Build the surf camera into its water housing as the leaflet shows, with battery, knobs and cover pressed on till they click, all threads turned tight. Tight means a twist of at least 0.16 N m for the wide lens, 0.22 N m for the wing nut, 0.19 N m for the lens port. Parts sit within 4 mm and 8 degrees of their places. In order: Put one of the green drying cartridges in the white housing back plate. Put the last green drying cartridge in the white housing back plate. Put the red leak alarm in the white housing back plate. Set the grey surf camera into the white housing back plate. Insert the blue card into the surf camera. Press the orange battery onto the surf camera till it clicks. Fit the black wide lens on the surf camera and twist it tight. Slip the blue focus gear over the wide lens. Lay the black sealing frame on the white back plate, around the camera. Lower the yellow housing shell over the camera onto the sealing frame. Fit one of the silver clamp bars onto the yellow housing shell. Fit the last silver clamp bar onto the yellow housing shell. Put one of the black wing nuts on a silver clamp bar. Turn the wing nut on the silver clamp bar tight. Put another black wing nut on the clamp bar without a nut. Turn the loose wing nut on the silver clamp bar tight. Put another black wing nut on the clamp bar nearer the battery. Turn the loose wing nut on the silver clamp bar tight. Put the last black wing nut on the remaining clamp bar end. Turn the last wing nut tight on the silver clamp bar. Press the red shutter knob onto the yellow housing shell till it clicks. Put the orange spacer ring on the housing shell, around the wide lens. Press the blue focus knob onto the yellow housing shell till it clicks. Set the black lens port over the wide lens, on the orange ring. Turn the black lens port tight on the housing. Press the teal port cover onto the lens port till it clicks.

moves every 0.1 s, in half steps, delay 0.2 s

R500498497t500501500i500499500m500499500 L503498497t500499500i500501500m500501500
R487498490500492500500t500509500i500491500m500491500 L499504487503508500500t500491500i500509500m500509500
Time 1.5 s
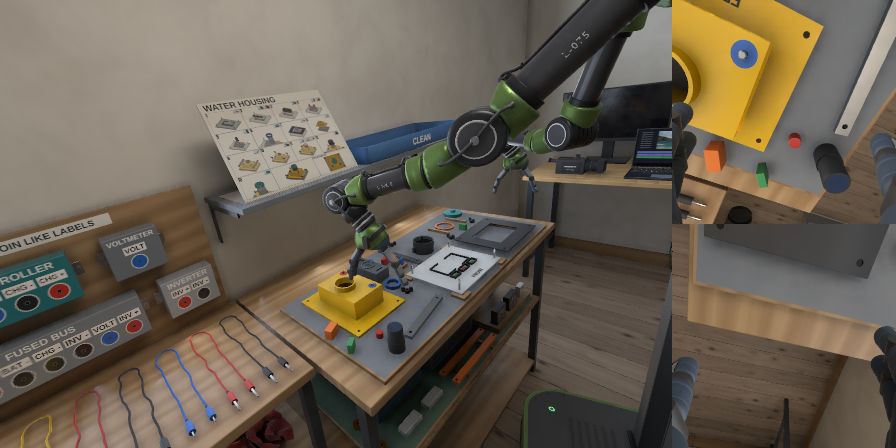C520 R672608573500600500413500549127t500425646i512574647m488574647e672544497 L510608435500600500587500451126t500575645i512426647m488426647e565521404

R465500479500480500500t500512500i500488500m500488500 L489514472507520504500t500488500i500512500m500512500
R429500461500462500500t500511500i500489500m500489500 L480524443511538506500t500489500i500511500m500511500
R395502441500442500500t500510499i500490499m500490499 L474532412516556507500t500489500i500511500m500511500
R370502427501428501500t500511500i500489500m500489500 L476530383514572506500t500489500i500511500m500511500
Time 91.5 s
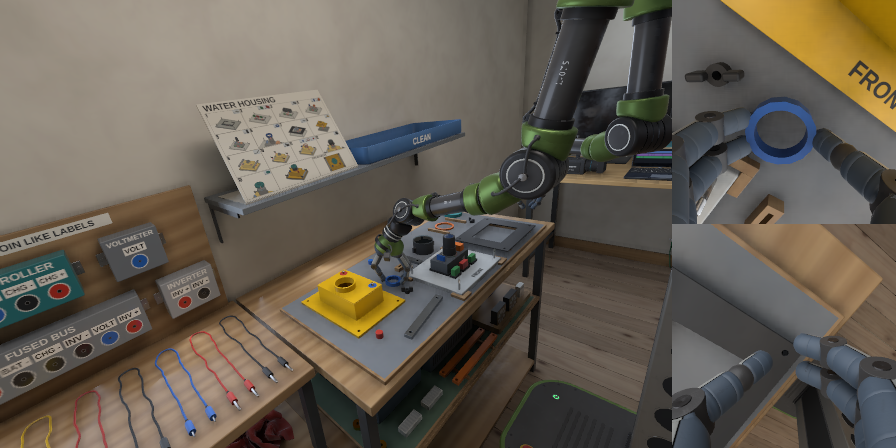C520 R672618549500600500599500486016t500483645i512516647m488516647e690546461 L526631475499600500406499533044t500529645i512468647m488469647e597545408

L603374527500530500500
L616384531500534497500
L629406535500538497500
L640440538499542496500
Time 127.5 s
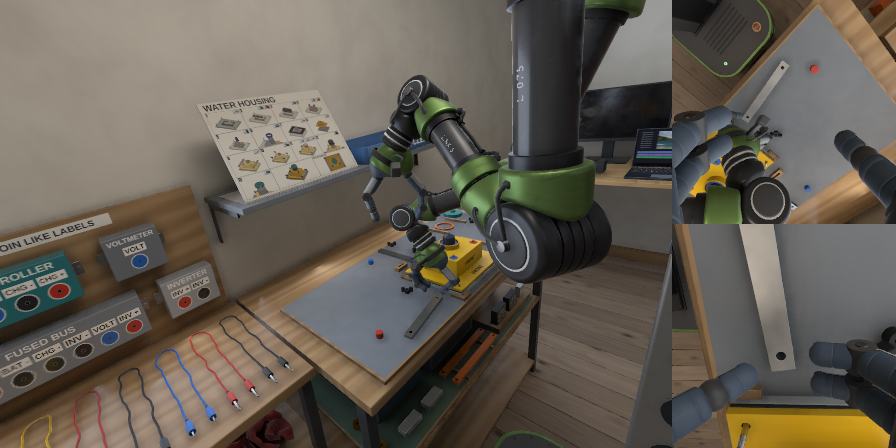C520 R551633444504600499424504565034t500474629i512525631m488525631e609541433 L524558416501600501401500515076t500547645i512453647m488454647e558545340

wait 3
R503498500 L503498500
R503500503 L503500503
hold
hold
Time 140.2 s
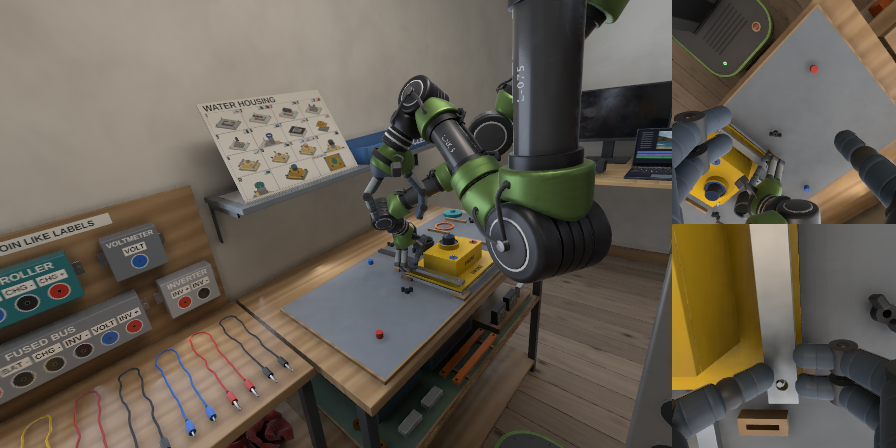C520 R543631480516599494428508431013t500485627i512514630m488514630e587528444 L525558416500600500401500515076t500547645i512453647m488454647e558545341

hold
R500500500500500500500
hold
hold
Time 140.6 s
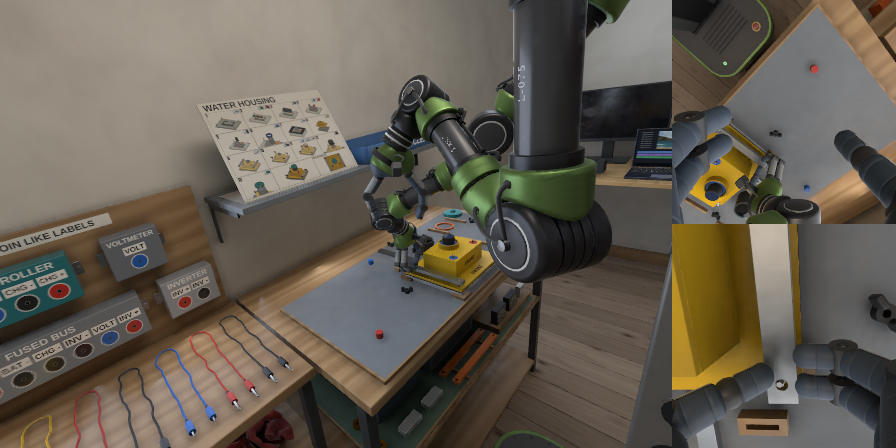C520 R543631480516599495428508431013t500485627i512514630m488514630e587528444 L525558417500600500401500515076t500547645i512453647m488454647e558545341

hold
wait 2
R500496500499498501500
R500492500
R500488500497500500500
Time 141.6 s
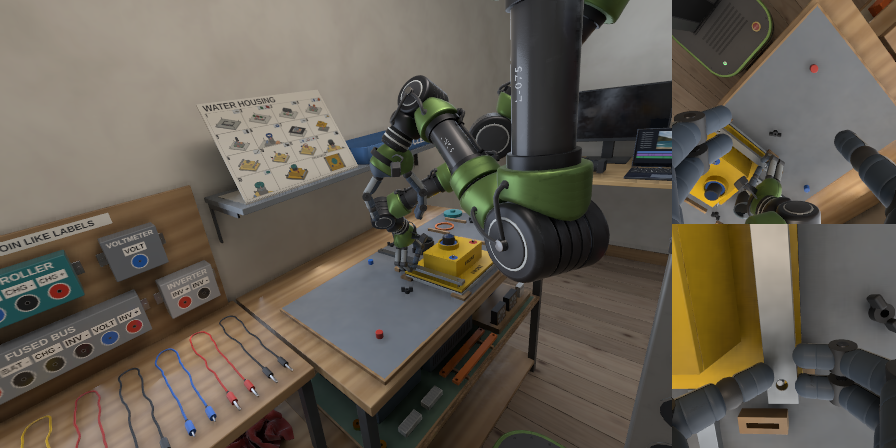C520 R543630480516599493428507431013t500485627i512514630m488514630e590530443 L524558417500600500401500515076t500547645i512453647m488454647e558545341

R504484499
R504490499497500500500t500518488i500484489m500486493
R504496499
hold
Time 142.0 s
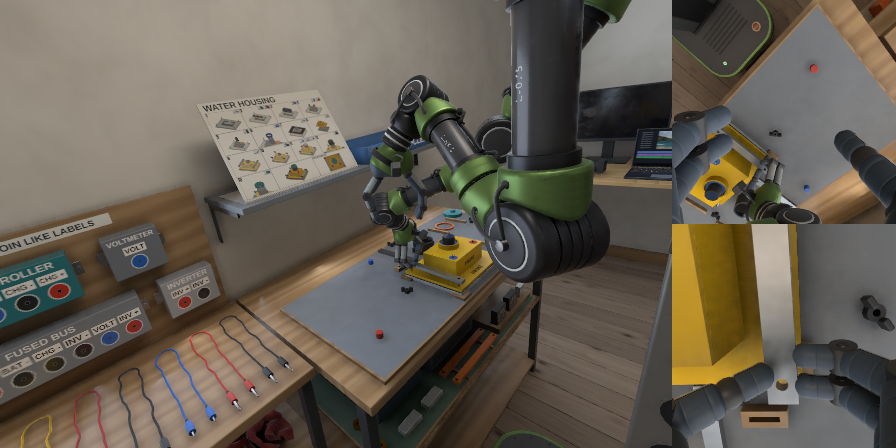C520 R544627480515599492428506431013t500485627i512514630m488514630e592532443 L524558417500600500401500515076t500547645i512453647m488454647e558545341

R501500499499500499500
hold
R501498499
hold
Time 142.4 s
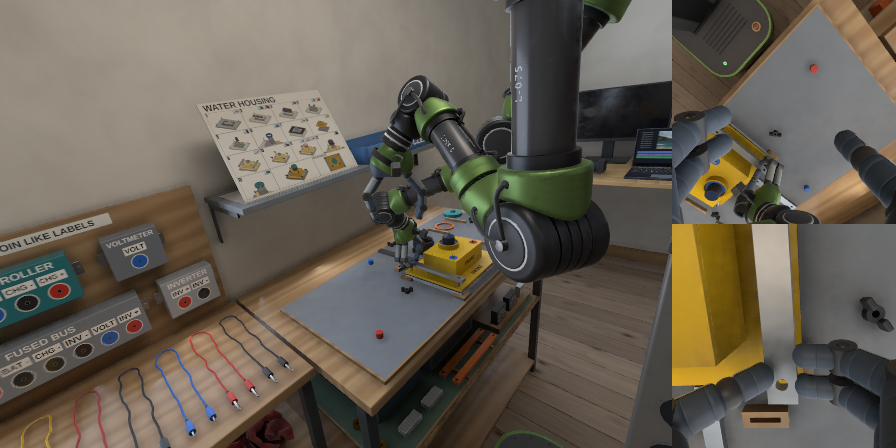C520 R544627480515598491427505431013t500485628i512514630m488514630e592531443 L524558417500600500401500515076t500547645i512453647m488454647e558545341

hold
R503500497
R503502497
R504506499
R504506499
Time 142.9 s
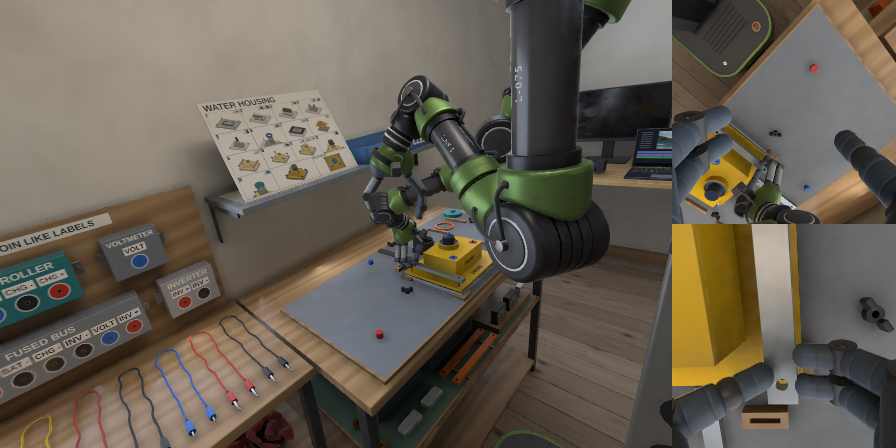C520 R544628479516598491427505431013t500485628i512514630m488514630e592531443 L524558417500600500401500515076t500547645i512453647m488454647e558545341

R504508499
R503508497
R503508497
R504508499
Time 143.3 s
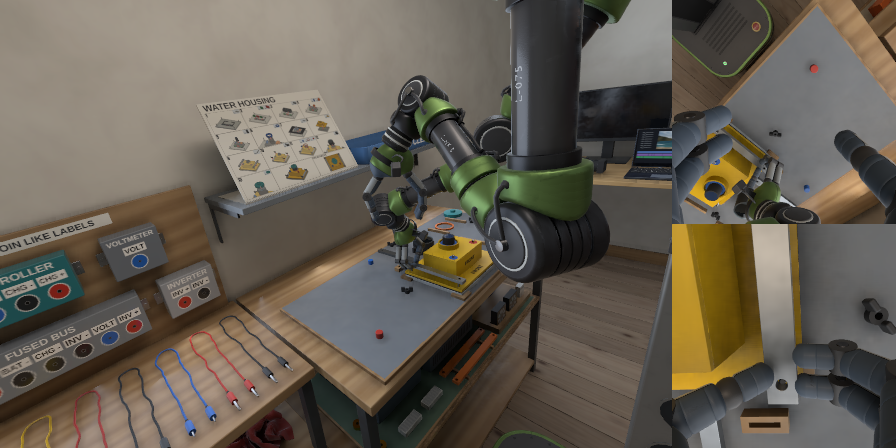C520 R544629479516598491427505431013t500485628i512514630m488514630e591531443 L524559417500600500401500515076t500547645i512453647m488454647e558545341

R504506499
R506506497
hold
hold
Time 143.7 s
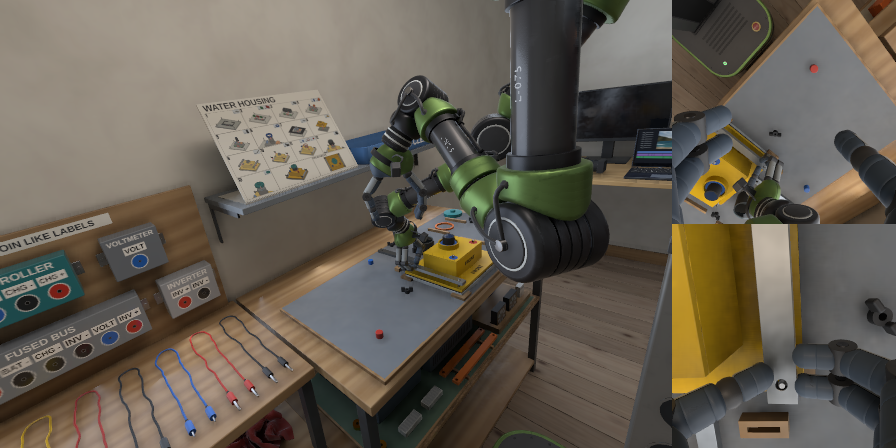C520 R544630480516598491427505431013t500485628i512514630m488514630e590530444 L524559417500600500401500515076t500547645i512453647m488454647e558545341

hold
R506502497
R506504497
hold
hold
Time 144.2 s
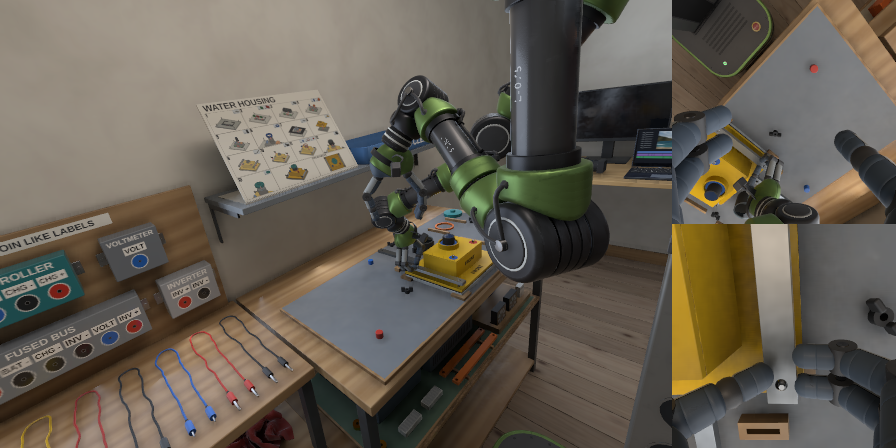C520 R544631479516598491427505431013t500484628i512514630m488514630e589529444 L524559417500600500401500515076t500547645i512453647m488454647e558545341

R506504497
hold
R506502497
R506500497
hold
R506498497
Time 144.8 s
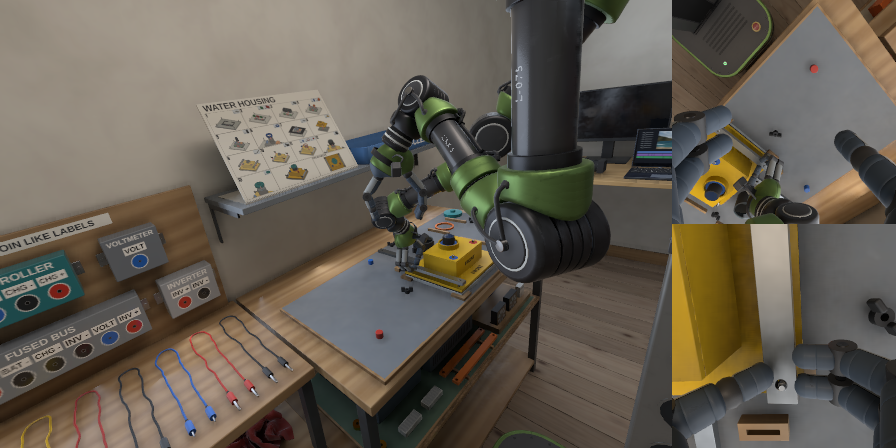C520 R544631479516598491427505431013t500484628i512514630m488514630e589529444 L524559417500600500401500515076t500547645i512453647m488454647e558545341

R504498496
R503500494
R504502496
R504504496
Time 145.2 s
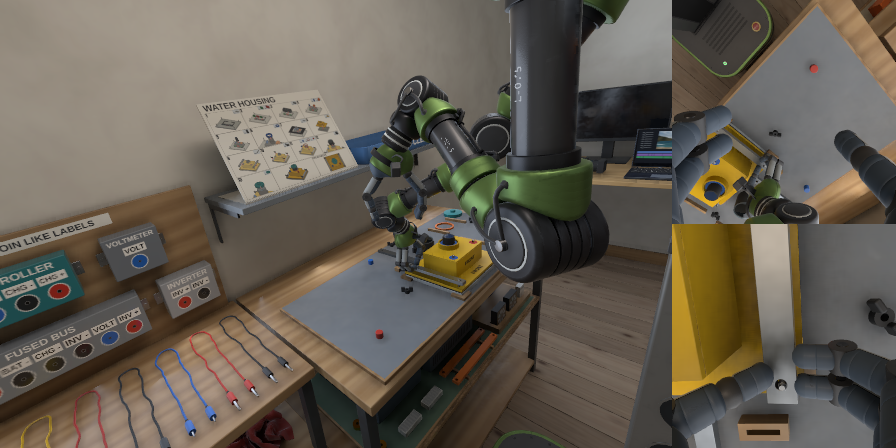C520 R544631479516598491427505431013t500484628i512514630m488514630e589529444 L524559417500600500401500515076t500547645i512453647m488454647e558545341

R506506497
hold
hold
hold
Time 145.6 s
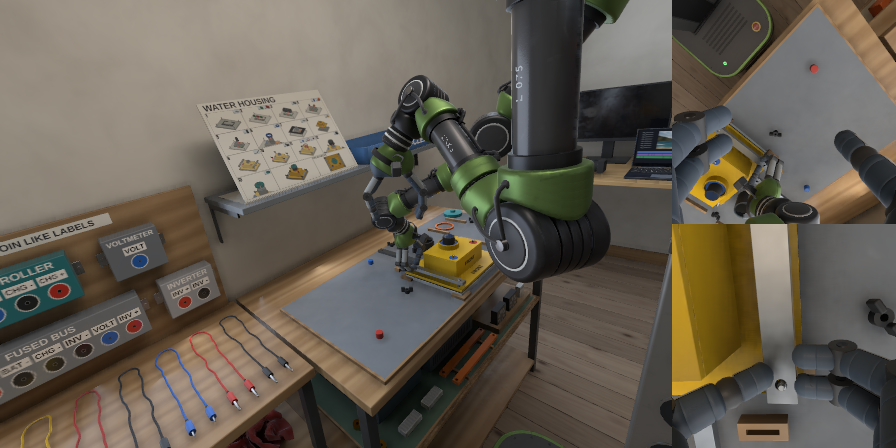C520 R544631479516598491427505431013t500484628i512514629m488514630e589529444 L525558417500600500401500515076t500547645i512453647m488454647e558545341

hold
R504504499
R503502500
R503500500
R503498500
R504498501
R504498504
R504496501
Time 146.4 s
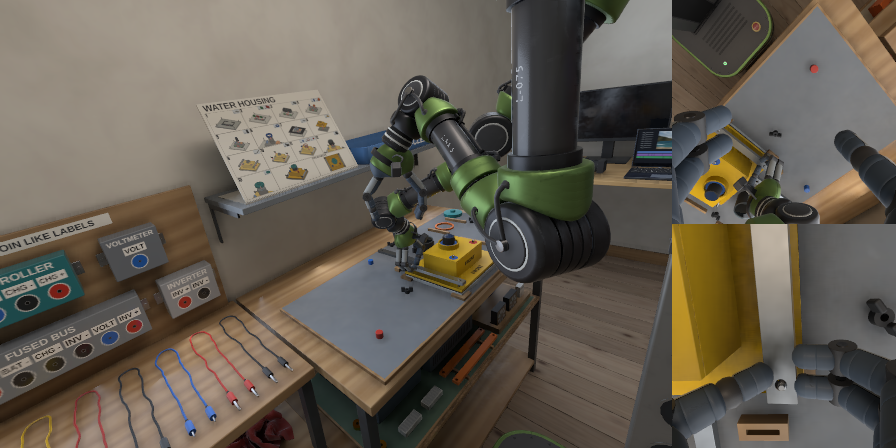C520 R544631479516598491427505431013t500484628i512514629m488514630e589529444 L524559417500600500401500515076t500547645i512453647m488454647e558545341

R506496500
R507500499
R507504499
R506506500
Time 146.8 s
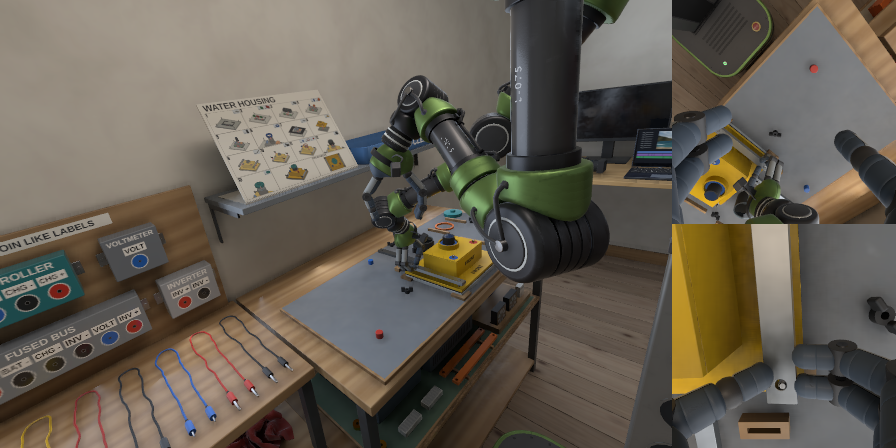C520 R544631480516598491427505432013t500484628i512514630m488514630e589529444 L524558417500600500401500515076t500547645i512453647m488454647e558545341

R504506499
R506504500
hold
R504502499500500500500
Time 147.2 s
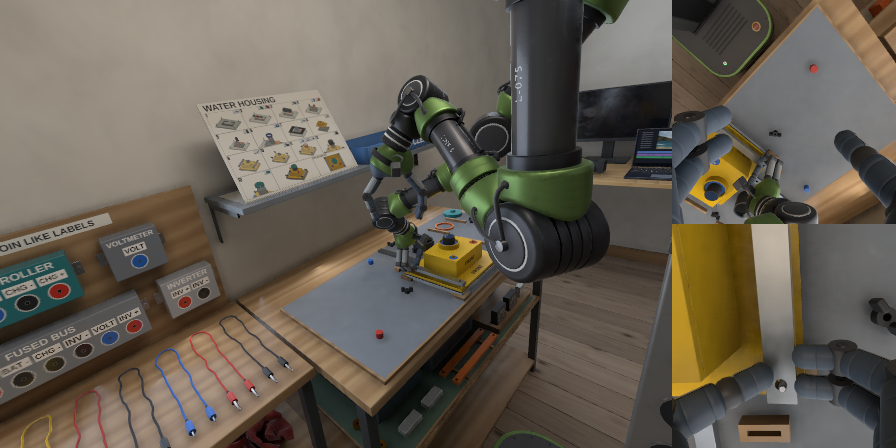C520 R544632480516598491427505432013t500484628i512514630m488514630e588529445 L524558417500600500401500515076t500547645i512453647m488454647e558545341

R504504499499502499500
R504506499
R504504499499502499500
R504504499499502499500
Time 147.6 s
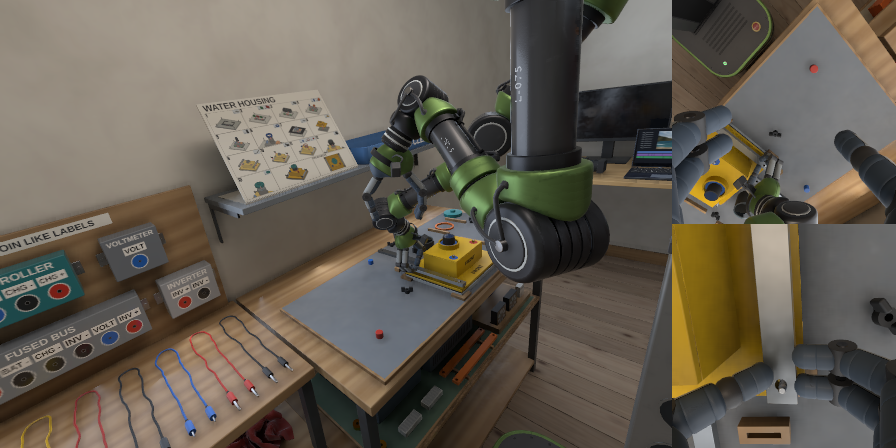C520 R544632480516598491427505432013t500484628i512514630m488514630e587527445 L524558417500600500401500515076t500547645i512453647m488454647e558545341

R503502497t500518488i500485490m500486492
R503504497500500497500
hold
R506502497499498499500
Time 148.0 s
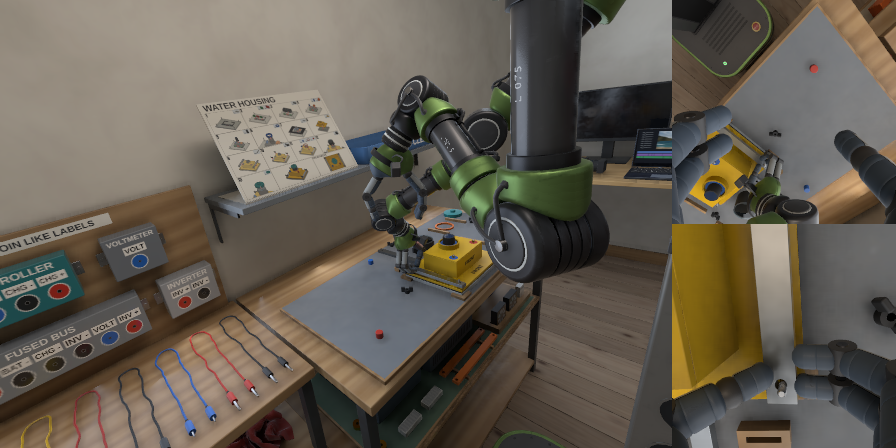C520 R544633480517598490426506432013t500484628i512514630m488514630e583525447 L524559417500600500401500515076t500547645i512453647m488454647e558545341

R506504497499498499500
hold
R507504496
hold
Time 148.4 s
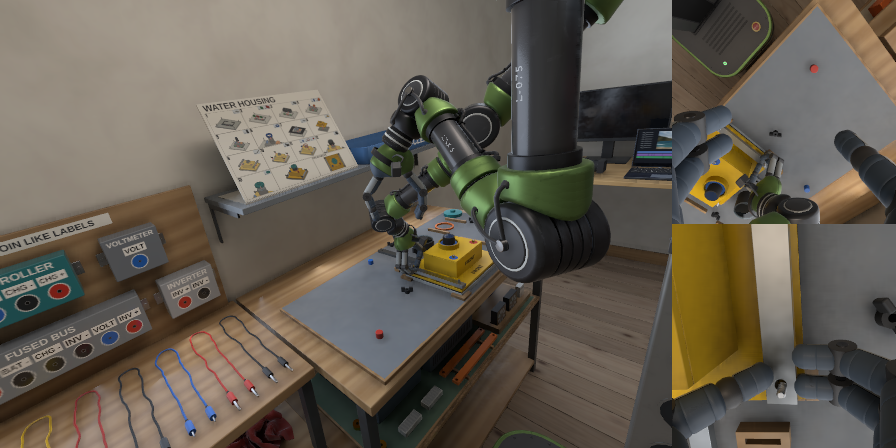C520 R544633480518598490427507432013t500484628i512514630m488514630e579520448 L525558417500600500401500515076t500547645i512453647m488454647e558545341

hold
hold
hold
R503498500500500500500
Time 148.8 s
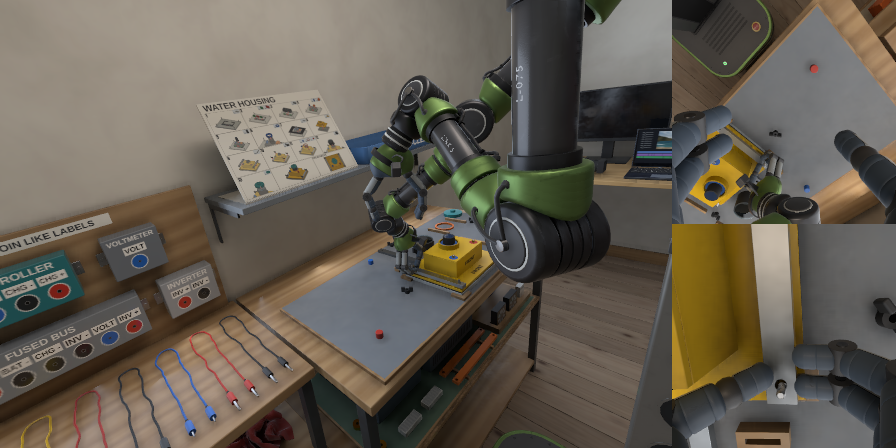C520 R544633480518598491427507432013t500484628i512514630m488514630e578520449 L524559417500600500401500515076t500547645i512453647m488454647e558545341

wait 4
R500498500e517514494
R499494499500500506500e548546480
R501492496
R504494496
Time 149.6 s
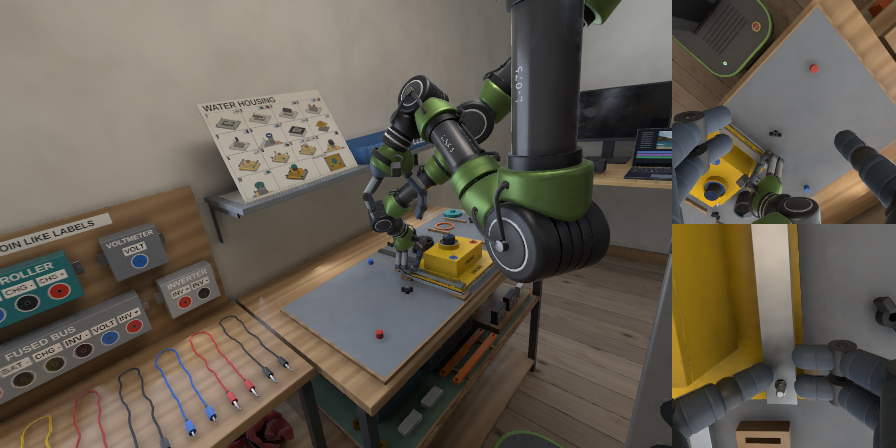C520 R544633480518598491427507432013t500484628i512514630m488514630e580522448 L524559417500600500401500515076t500547645i512453647m488454647e558546341

R504498496500500503500
R503502497
R501502499
hold
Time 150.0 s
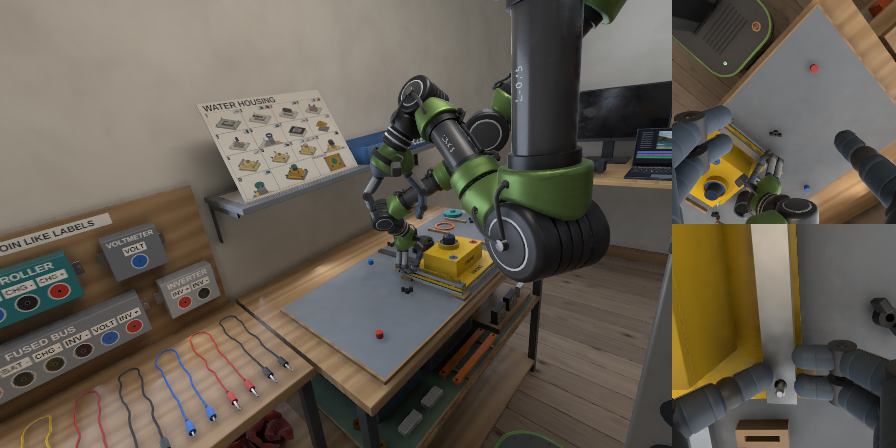C520 R544633479516598491427506432013t500484628i512514629m488514630e585526446 L525558417500600500401500515076t500547645i512453647m488454647e558545341

hold
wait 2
R501496499
R501492499
R501488499
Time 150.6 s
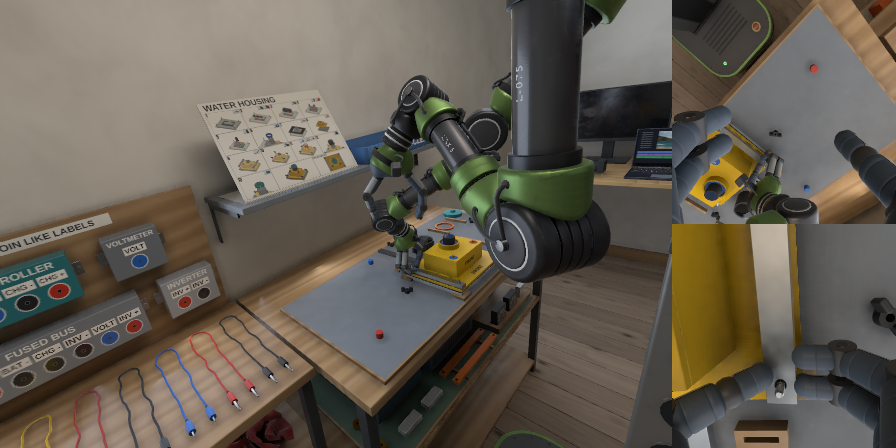C520 R544633479516598491427506432013t500484628i512514629m488514630e585526446 L524558417500600500401500515076t500547645i512453647m488454647e558545341

R503484497
R503484497500500500500
R504484499
R503484500
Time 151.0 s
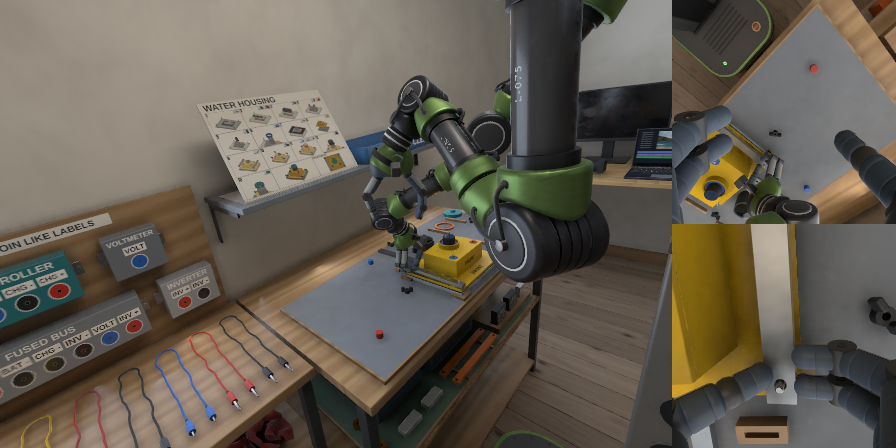C520 R544631479516598491427505432013t500484628i512514629m488514630e588529444 L524558417500600500401500515076t500547645i512453647m488454647e558545341

R503482500499500499500
R501482499
R503482497
R503484497
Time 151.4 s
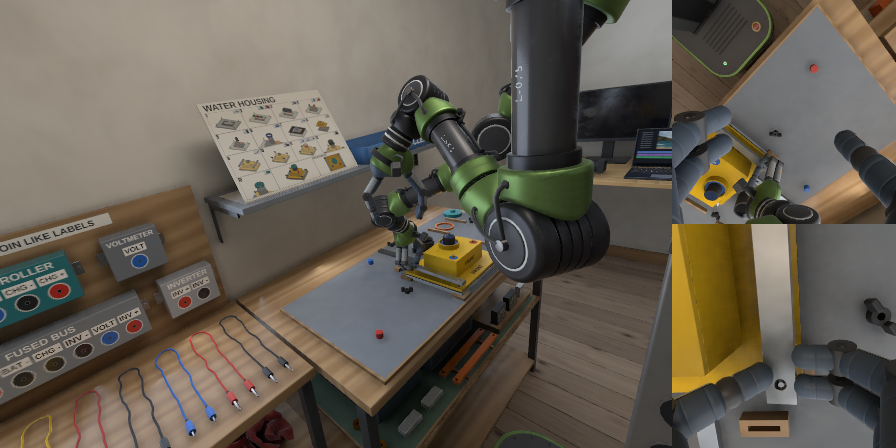C520 R544629479516598491427506432013t500484628i512514629m488514630e590530444 L524558417500600500401500515076t500547645i512453647m488454647e558545341

R503486497
R503494497499500499500
R501502499
R501508499
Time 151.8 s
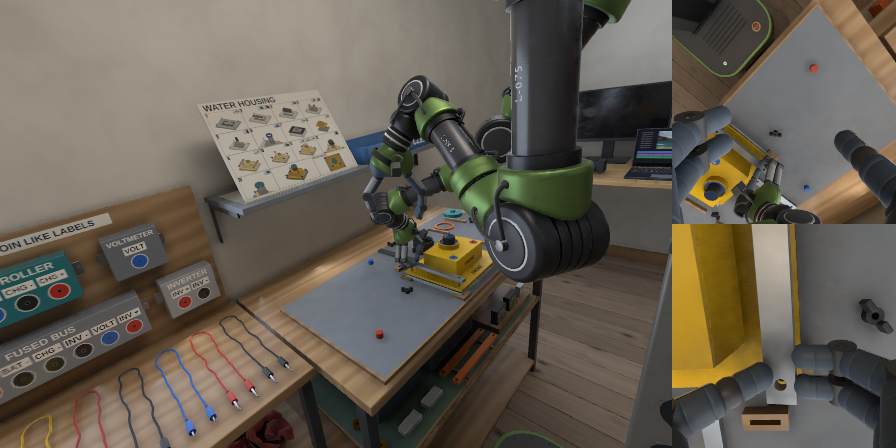C520 R544627479516598491427505432013t500484628i512514629m488514630e592531443 L524558417500600500401500515076t500547645i512453647m488454647e558545341

R504510499
R504510499
R504512499t500519487i500486492
R503512497
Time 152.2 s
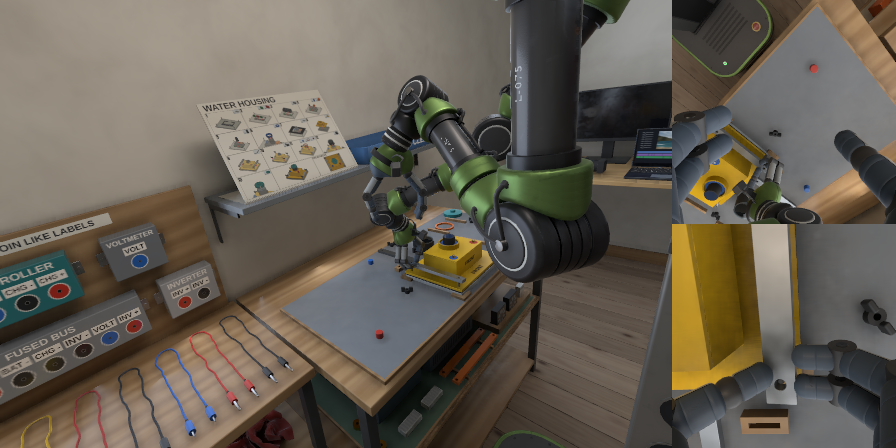C520 R544629479517598490427506432013t500484628i512513629m488513630e590530444 L524559417500600500401500515076t500547645i512453647m488454647e558545341

R503512497
R503512497
R503512497
R503510497
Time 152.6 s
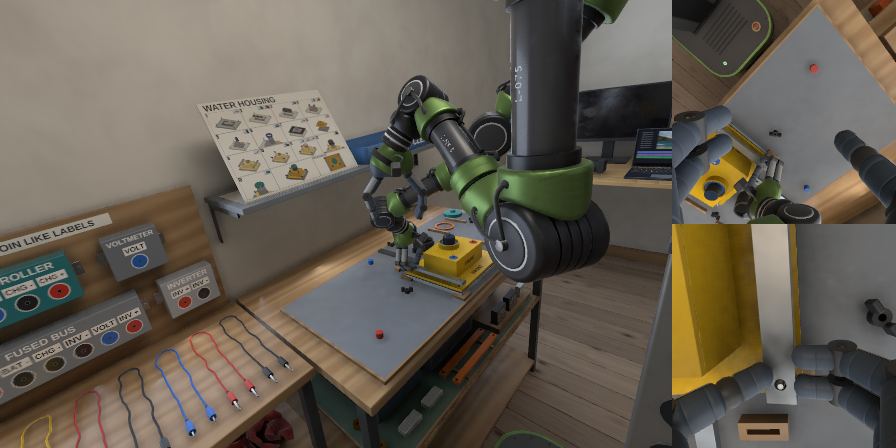C520 R544631479517598490427506432013t500484628i512514629m488514630e587528445 L524558417500600500401500515076t500547645i512453647m488454647e558545341

R504494499
hold
hold
hold
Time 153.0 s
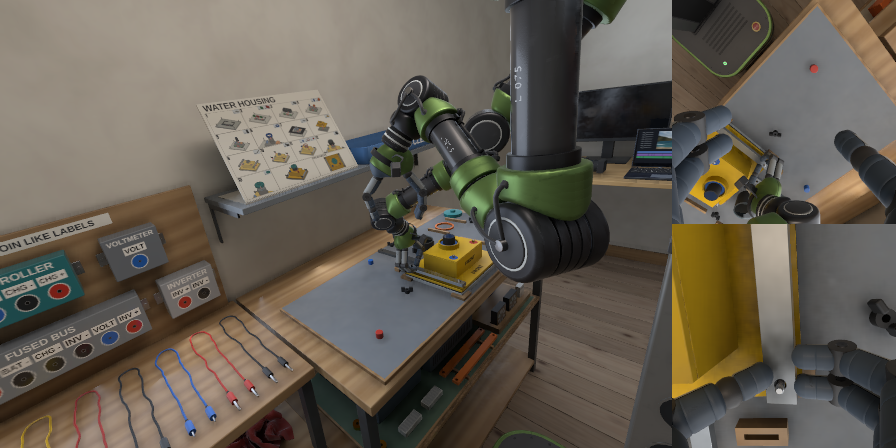C520 R544631479517598490427506432013t500484628i512514629m488514630e587528445 L524559417500600500401500515076t500547645i512453647m488454647e558545341

R501496499
hold
hold
R500498500
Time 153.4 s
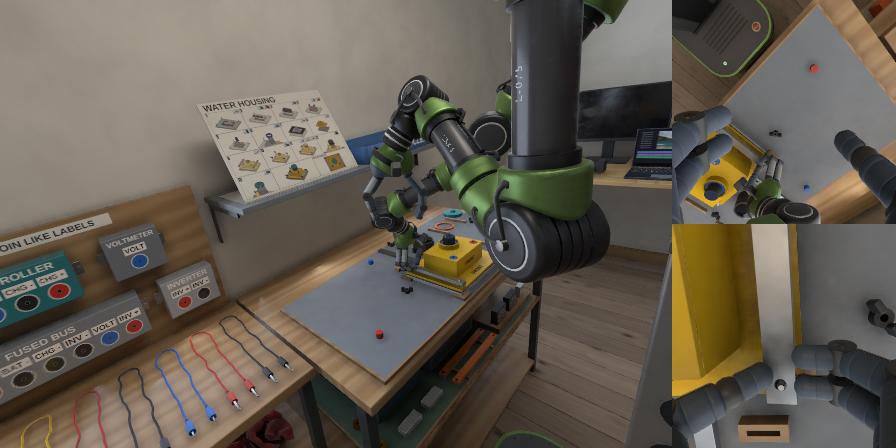C520 R544631479517598490427506432013t500484628i512514629m488514630e588528445 L524558417500600500401500515076t500547645i512453647m488454647e558545341

R500498500
R499498499500498500500
R500498497
R501498496500500500500
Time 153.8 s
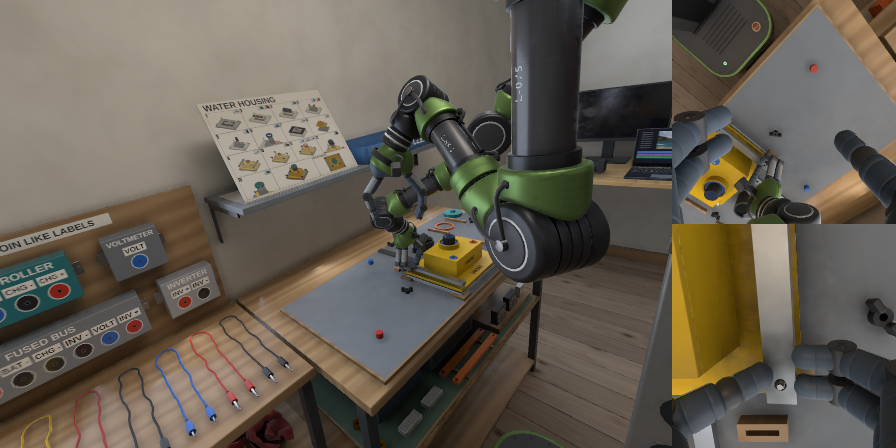C520 R544631479517598490427506431013t500484628i512514629m488514630e587528445 L524558417500600500401500515076t500547645i512453647m488454647e558545341

R504498496
R506498494500502500500
R507498496
R506498497
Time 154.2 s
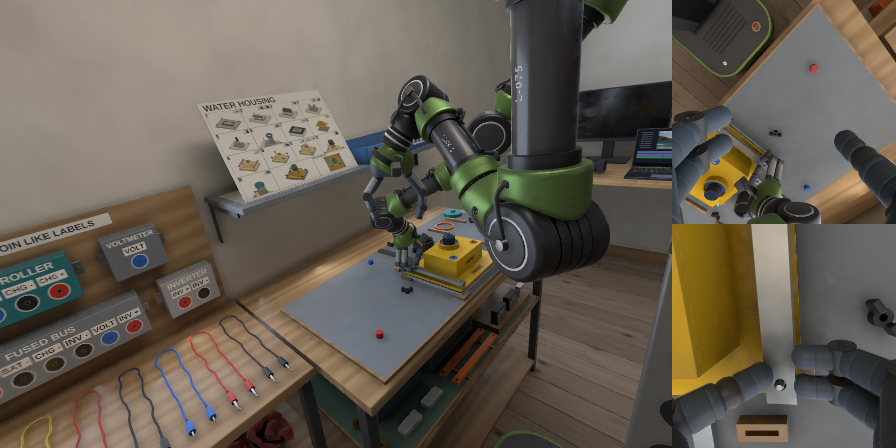C520 R544631479517598490427506432013t500484628i512513629m488514630e588528445 L524559417500600500401500515076t500547645i512453647m488454647e558545341

R507500499
R506500500500498500500
hold
R504498501500500500500
hold
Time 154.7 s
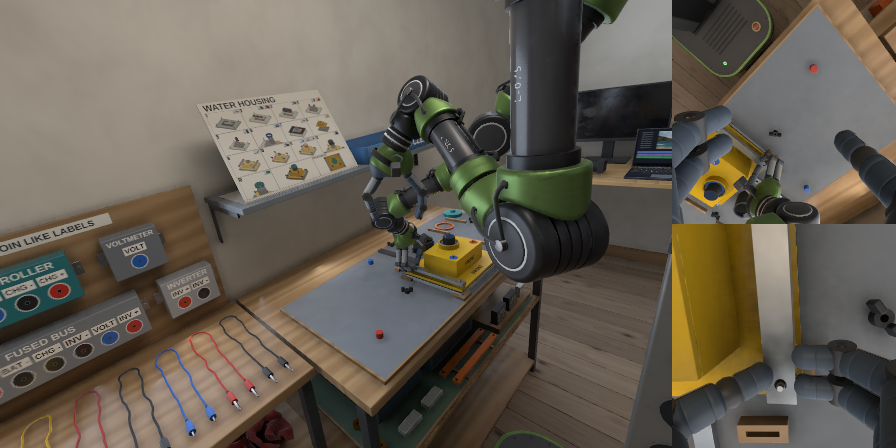C520 R544631479517598490428506431013t500484628i512514629m488514630e588528444 L524559417500600500401500515076t500547645i512453647m488454647e558545341

R501500501
hold
R499500499
hold
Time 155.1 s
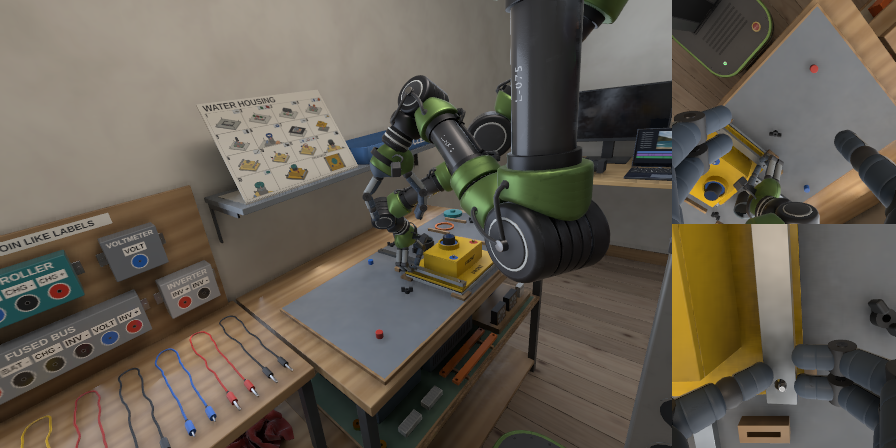C520 R544631480517598490427506432013t500484628i512514629m488514630e587528445 L524558417500600500401500515076t500547645i512453647m488454647e558545341

R501498496
hold
R506502497
R504506499
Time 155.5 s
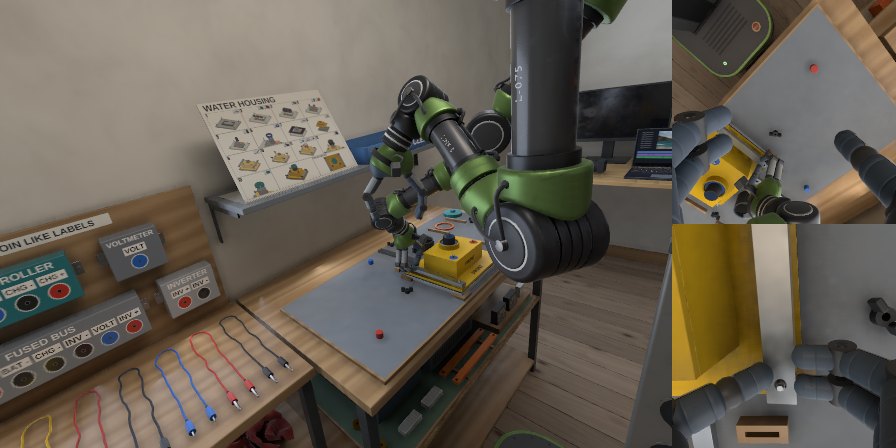C520 R544632479517598490427506432013t500484628i512514629m488514630e587527445 L524559417500600500401500515076t500547645i512453647m488454647e558545341

R503508500
R501506499
hold
R503500497
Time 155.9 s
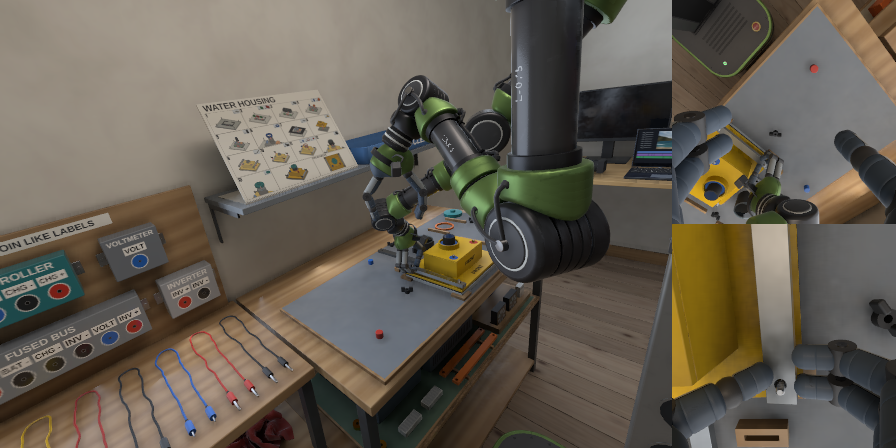C520 R544633479517598490427506432013t500484628i512514629m488514630e585526446 L524558417500600500401500515076t500547645i512453647m488454647e558545341

hold
hold
Rt500519486i500487493
Rt500515490i500490495m500489494
Rt500505497i500496498m500496498
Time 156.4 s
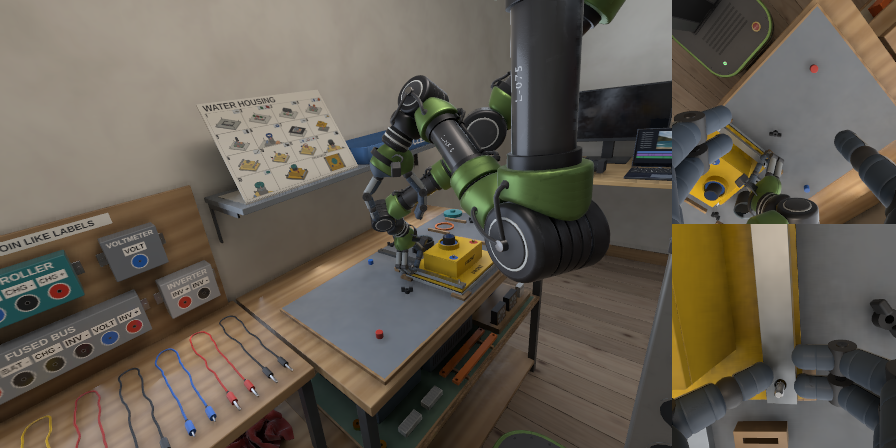C520 R544633479517598490427506431013t500484628i512514629m488514630e584525446 L524559417500600500401500515076t500547645i512453647m488454647e558545341

Rt500499500i500501500m500501500
Rt500498500i500502500m500502500
Rt500496500i500504500m500504500
Rt500495500i500505500m500505500
Rt500492501i500507501m500507500
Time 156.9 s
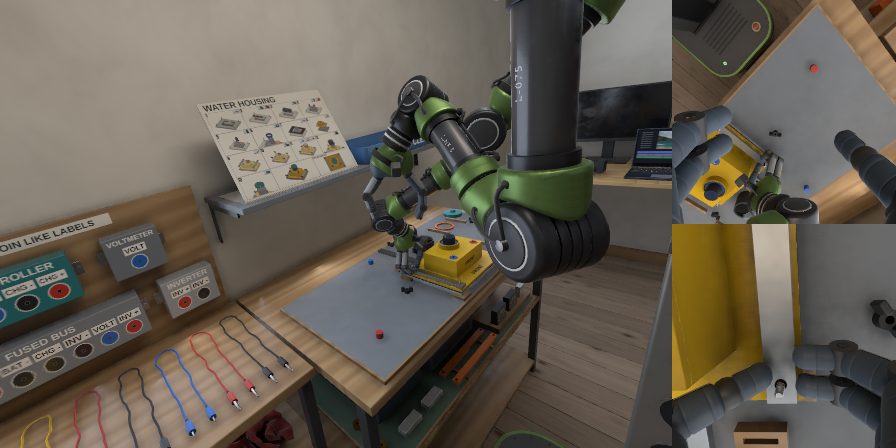C520 R544633479517598490427506431016t500482628i512515629m488515630e584525446 L524558417500600500401500515076t500547645i512453647m488454647e558545341

Rt500495501
Ri500504501
hold
hold
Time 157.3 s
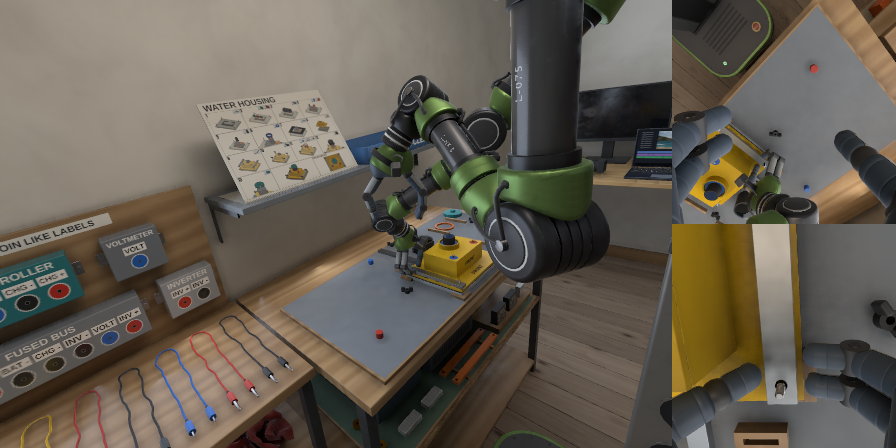C520 R544633479517598490427506431029t500476629i512522630m488522630e584525446 L524559417500600500401500515076t500547645i512453647m488454647e558545341

hold
R503494500
R501482501
R501470501501506501500
R497462508506528511500
R492460517511552520500
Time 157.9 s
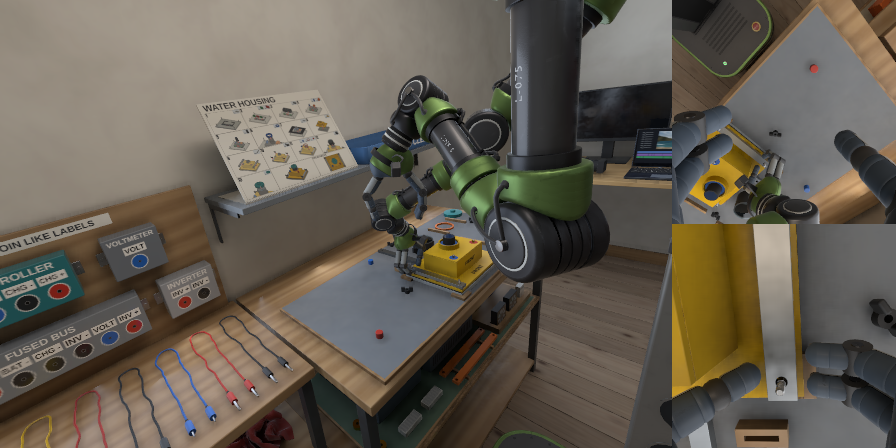C520 R544631479517598490427506432030t500476629i512522630m488522630e587528445 L524559417500600500401500515076t500547645i512453647m488454647e558545341

R487460527514574528500
R486458531516588532500
R485456533516594535500
R485454533514598537500
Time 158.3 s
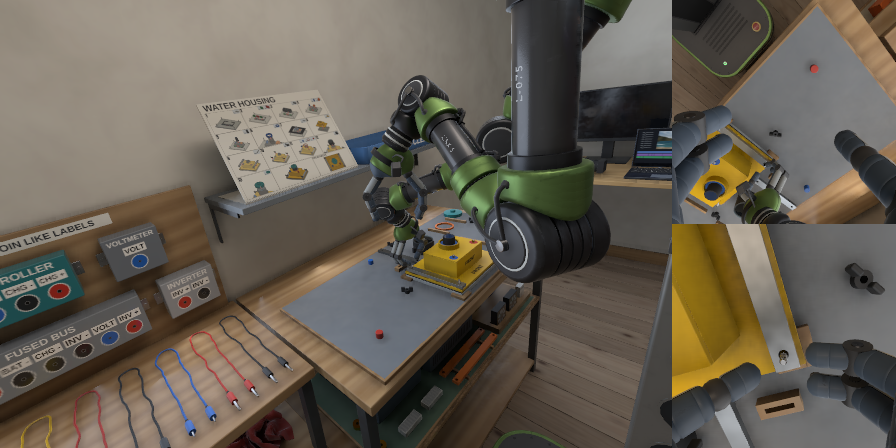C520 R542625483501600494408498461030t500476629i512522630m488522630e595533444 L524558417500600500401500515076t500547645i512453647m488454647e558545341

R486450531513598535500
R489446531510600535500
R492440528506600534500
R493436530501600533500
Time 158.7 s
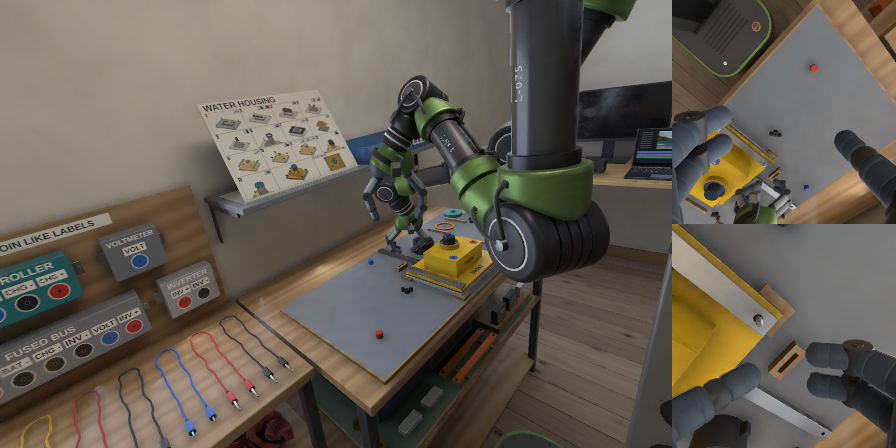C520 R538617489481598507403480513030t500476629i512522630m488522630e604537444 L524558417500600500401500515076t500547645i512453647m488454647e558545341

R494430528499602530500
R496426527494602528500
R497420525490602527500
R499414524484602527500
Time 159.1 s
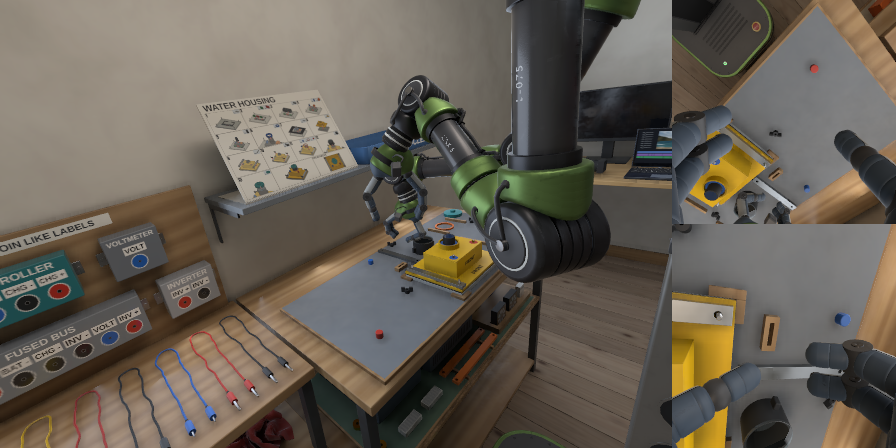C520 R537607494472594521430465562030t500476629i512522630m488522630e610539443 L525558417500600500401500515076t500547645i512453647m488454647e558545341

R500404525480600525500
R503398525475600526500
R503394525472596526500
R504396524470590527500
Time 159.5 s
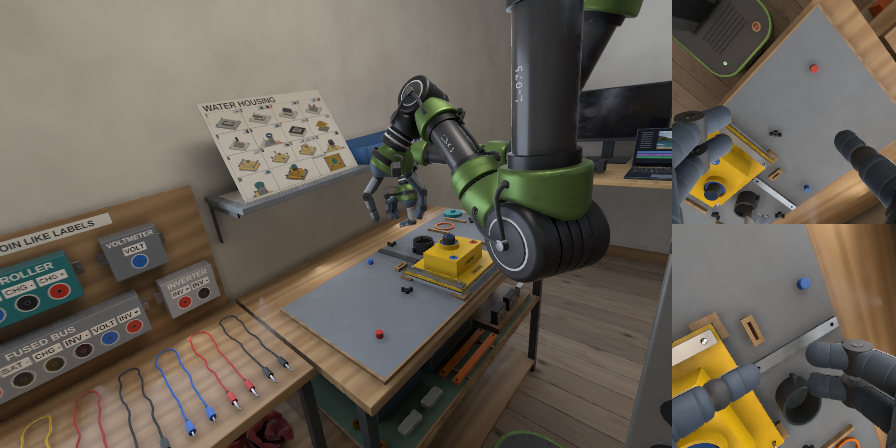C520 R536592498473592528479466592030t500476629i512522630m488522630e614540443 L524558417500600500401500515076t500547645i512453647m488454647e558545341

R504408518475576526500
R504428513479558521500
R504454507489536514500
hold
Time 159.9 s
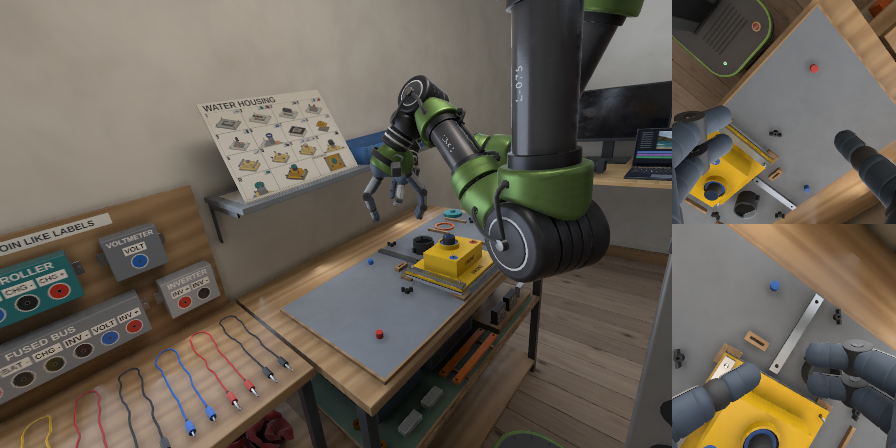C520 R536577502473592527526480595030t500476629i512522630m488522630e617541444 L525558417500600500401500515076t500547645i512453647m488454647e558545341

hold
hold
hold
hold
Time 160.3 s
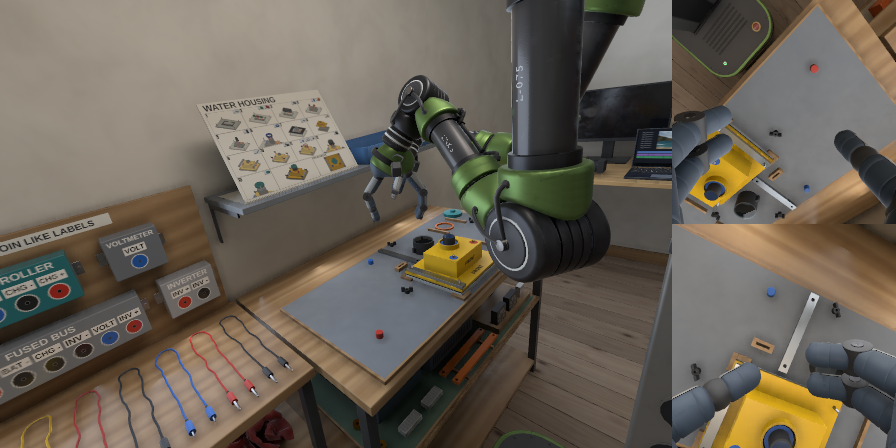C520 R537574502472592527534483593030t500476629i512522630m488522630e617541444 L524558417500600500401500515076t500547645i512453647m488454647e558545341

R501504499 L501504499
R501514499e497514503 L501514499e499516501
R501528499e497528503 L501528499e500530503
R501542499e497544503 L501542499e500546503
R501552499e499552501 L501552499e500552500
R500564497e500554500 L501564499e501554496
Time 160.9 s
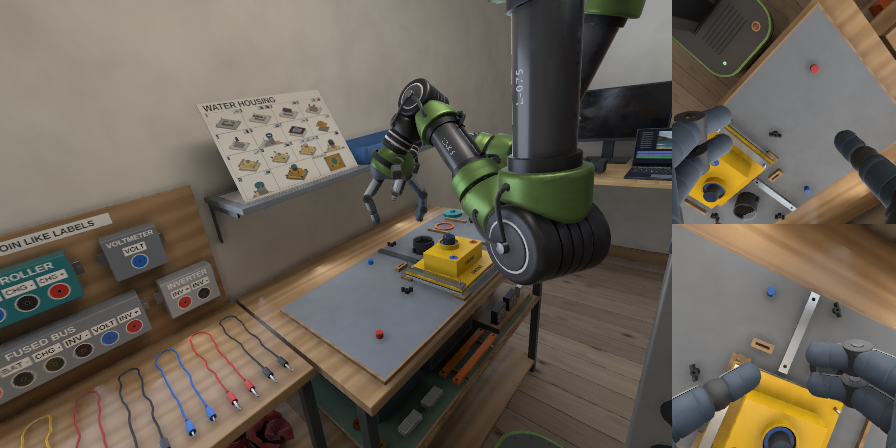C520 R537577502472592527534483593030t500476629i512522630m488522630e617545444 L525561417500600500401500515076t500547645i512453647m488454647e558549341

R500562497e500556500 L503564497e501554496
R500562497e499556501 L503562497e501556496
R501558499e499556501 L503558497e500556500
R501554499e497556503 L500554497e500556503
